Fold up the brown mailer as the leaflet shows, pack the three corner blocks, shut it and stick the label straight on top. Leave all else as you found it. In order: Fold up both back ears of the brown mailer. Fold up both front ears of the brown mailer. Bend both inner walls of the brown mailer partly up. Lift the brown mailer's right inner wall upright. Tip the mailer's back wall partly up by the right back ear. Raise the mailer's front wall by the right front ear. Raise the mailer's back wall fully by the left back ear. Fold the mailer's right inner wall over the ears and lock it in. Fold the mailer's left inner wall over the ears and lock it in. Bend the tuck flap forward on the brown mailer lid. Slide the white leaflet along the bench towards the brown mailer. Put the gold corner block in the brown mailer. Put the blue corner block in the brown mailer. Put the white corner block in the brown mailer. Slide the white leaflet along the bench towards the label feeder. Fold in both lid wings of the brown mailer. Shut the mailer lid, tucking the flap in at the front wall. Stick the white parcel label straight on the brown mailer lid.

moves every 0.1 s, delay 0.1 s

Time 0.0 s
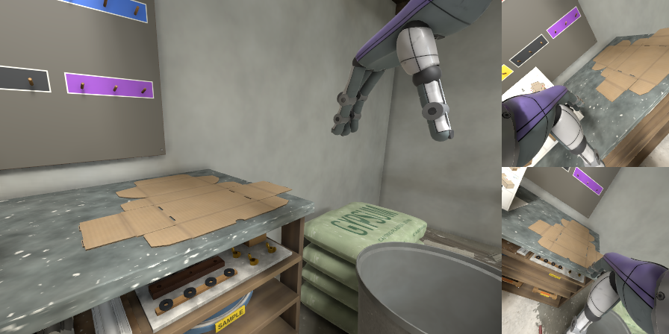C512 R540499320500600500452500588096t515488623i521606624m504606625r487607622e607489265 L432507299500600500548500412096t515512623i521394624m504394625r487393622e404503232 E472512

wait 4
R500501500e502498500 L500501500e499498499
Re503496500 Le498497498
Re504495500 Le498497497
Re503495500 Le498497498
Re503495500 Le498496497
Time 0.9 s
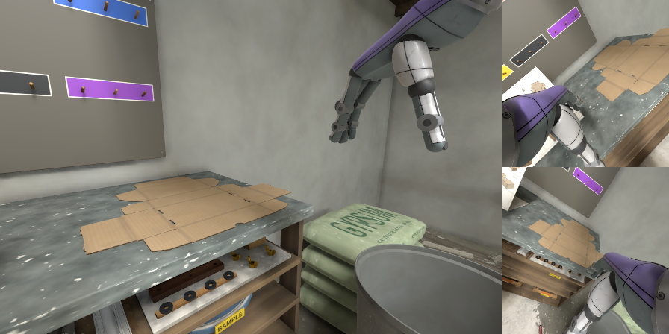C512 R539502321500600500452500588096t515488623i521606624m504606625r487607622e607491266 L432510299500600500548500412096t515512623i521394624m504394625r487393622e403505232 E472512

Re504494500 Le498495497
Re505493500 L500501500e498495496
Re505492500 Le498494496
R500501501e505491500 Le498493495
R500501501e506490500 Le498492495
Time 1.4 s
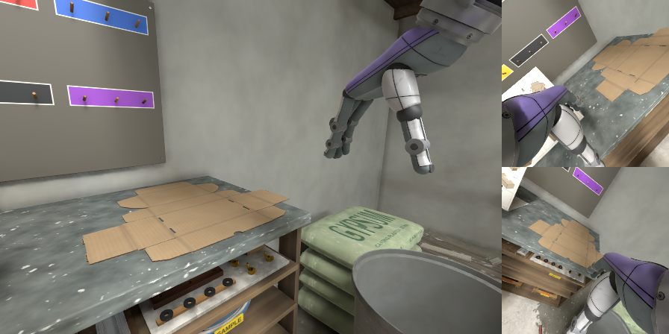C512 R538508323500600500452500588096t515488623i521606624m504606625r487607622e609494268 L431517301500600500548500412096t515512623i521394624m504394625r487393622e401509232 E472512

Re506489500 Le498491494
Re506489500 Le498491494
Re506489500 Le498491494
Re506487500 Le498490493
Re506486500 Le498489493
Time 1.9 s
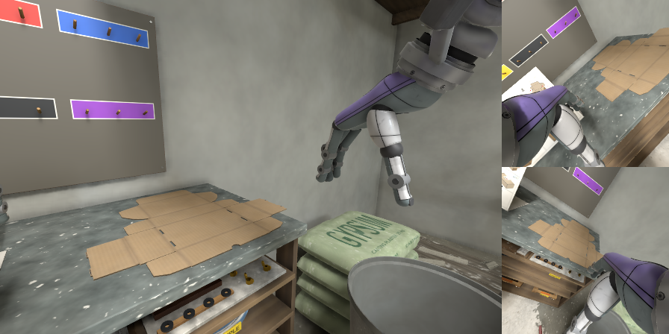C512 R537519326500600500452500588096t515488623i521606624m504606625r487607622e610498271 L429527304500600500548500412096t515512623i521394624m504394625r487393622e399515232 E472512

Re506486501 Le498489493
Re506486501 Le499488493
Re506485500 Le499487492
Re505486500 Le499488493
Re505487501 Le499489494
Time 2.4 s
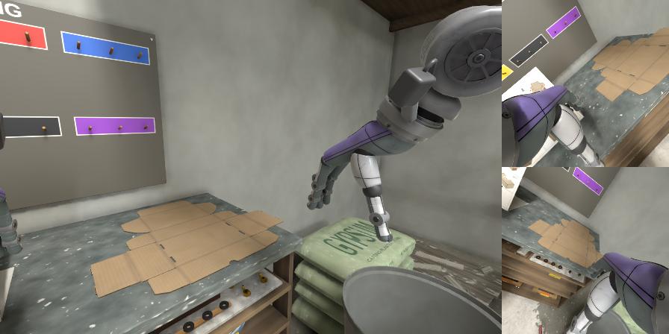C512 R535532329500600500452500588096t515488623i521606624m504606625r487607622e611504275 L427540308500600500548500412096t515512623i521394624m504394625r487393622e396521232 E472512

Re505486501 Le500489494
Re504484500 Le500487494
Re504486501 Le500488494
Re504486501 Le500488494
Re503485501 Le500487494
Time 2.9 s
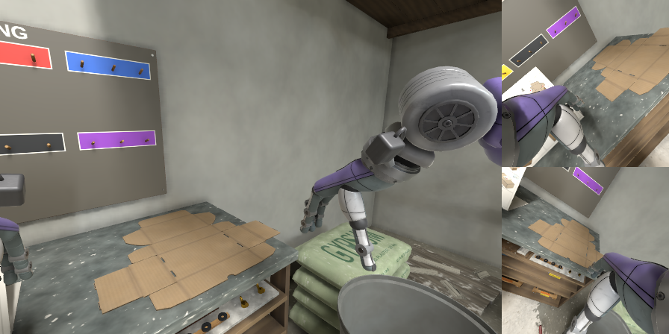C512 R533544333500600500452500588096t515488623i521606624m504606625r487607622e612509278 L426552311500600500548500412096t515512623i521394624m504394625r487393622e394527232 E472512

Re503486501 Le500488495
Re503487501 Le500488495
Re502487501 Le501489496
Re502488501 Le501489496
Re502488502 Le501490496
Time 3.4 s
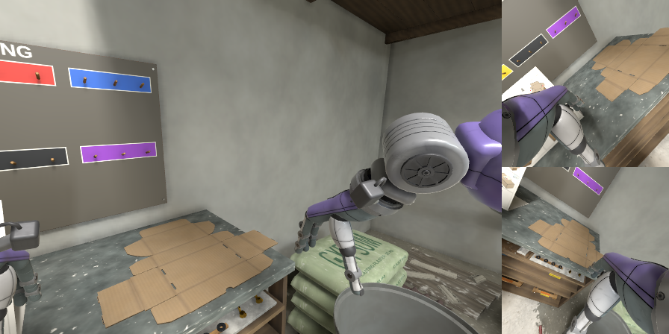C512 R532555335500600500452500588096t515488623i521606624m504606625r487607622e612512281 L424563314500600500548500412096t515512623i521394624m504394625r487393622e393532232 E472512

Re502487502 Le501489496
Re501486502 Le501488496
Re501486502 Le501488497
R500500499e501487502 Le501489497
Re501487502 Le501488497
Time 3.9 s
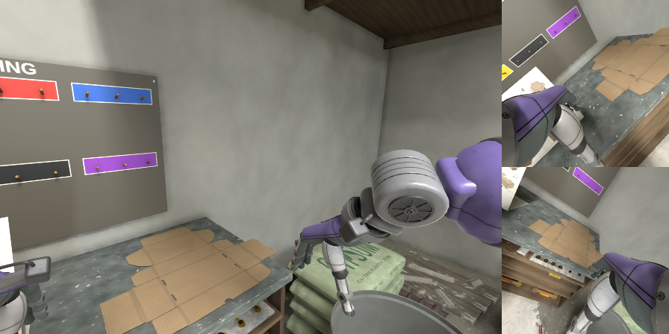C512 R531566337500600500452500588096t515488623i521606624m504606625r487607622e611516284 L423574316500600500548500412096t515512623i521394624m504394625r487393622e392537232 E472512

Re500487503 Le501488497
Re500486503 Le501488497
Re500485503 Le502488497
Re500485503 Le502487497
Re499484504 Le502486498
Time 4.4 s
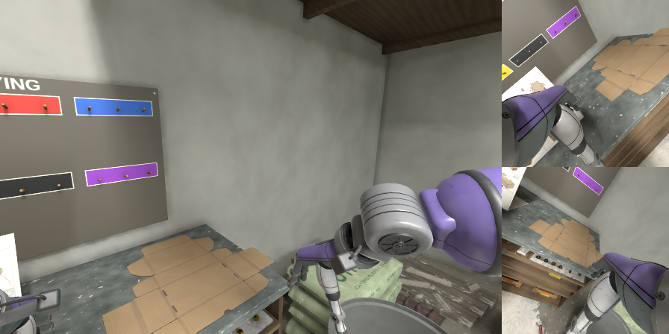C512 R529577339500600500452500588096t515488623i521606624m504606625r487607622e610520288 L422585318500600500548500412096t515512623i521394624m504394625r487393622e392542233 E472512

Re499484504 Le503486498
Re498482504 Le503486498
Re498483504 Le503487498
Re497484503 Le503489498
Re497485503 Le503490499
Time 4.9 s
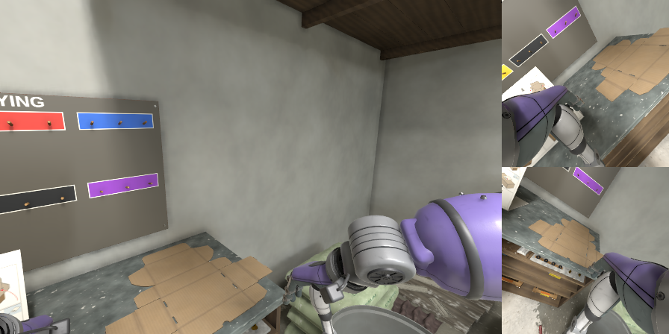C512 R528589342500600500452500588096t515488623i521606624m504606625r487607622e608523293 L420597321500600500548500412096t515512623i521394624m504394625r487393622e392546234 E472512

R500499500e497486503 Le503490499
Re497486503 L500498500e503490498
Re497487503 Le503491498
R500499500e497488503 Le503492499
Re497488502
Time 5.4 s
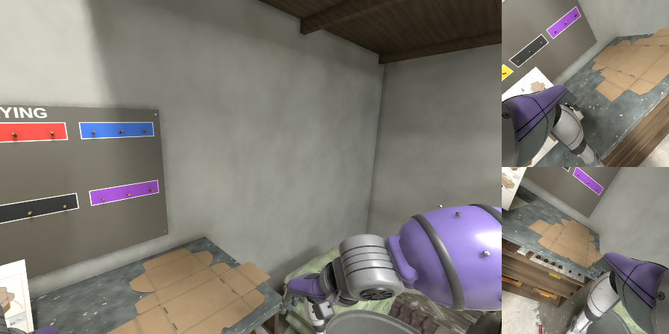C512 R527597344500600500452500588096t515488623i521606624m504606625r487607622e605523297 L419604323500600500548500412096t515512623i521394624m504394625r487393622e392549236 E472512

Re497490502 Le502493499
hold
Re498494501 Le502495499
R500499500 L500499500
hold
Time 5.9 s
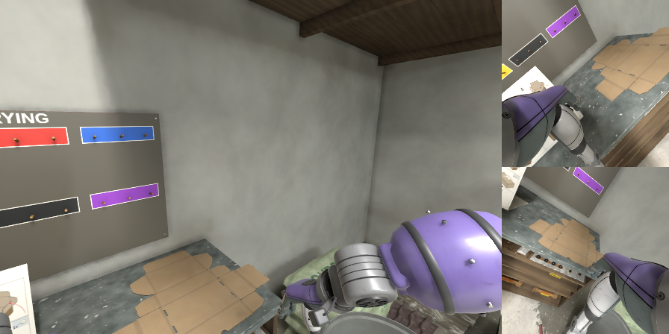C512 R526600346500600500452500588096t515488623i521606624m504606625r487607622e603523299 L418608325500600500548500412096t515512623i521394624m504394625r487393622e393551237 E472512

hold
Re499497500 Le501497499
hold
L500499500
hold
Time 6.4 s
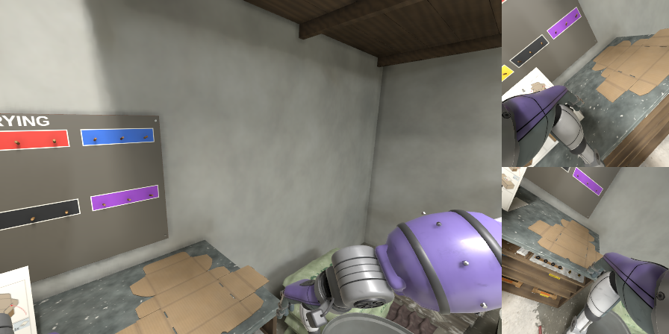C512 R526601347500600500452500588096t515488623i521606624m504606625r487607622e602522300 L418610325500600500548500412096t515512623i521394624m504394625r487393622e393551238 E472512

hold
E503505
E516526
E536558
E557592
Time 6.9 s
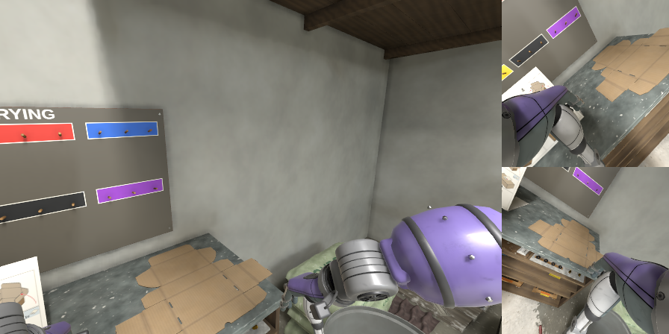C514 R529600346500600500455500589096t515488623i521606624m504606625r487607622e604522297 L421609328500600500545500411096t515512623i521394624m504394625r487393622e393550241 E474514

E572616
E576623
E569613
E553585
hold
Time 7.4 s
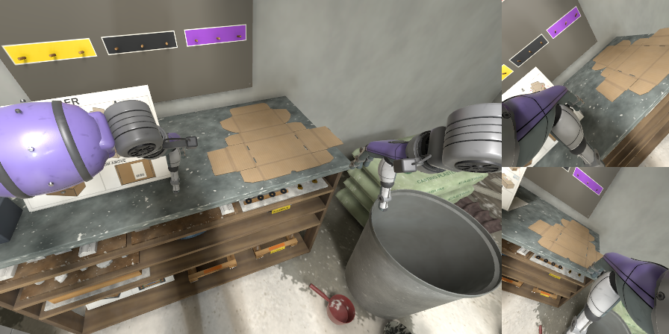C547 R568589334500600500489500599096t515488623i521606624m504606625r487607622e622510262 L460597354500600500511500401096t515512623i521394624m504394625r487393622e404539283 E494547

R500500500
hold
hold
hold
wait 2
B502499501
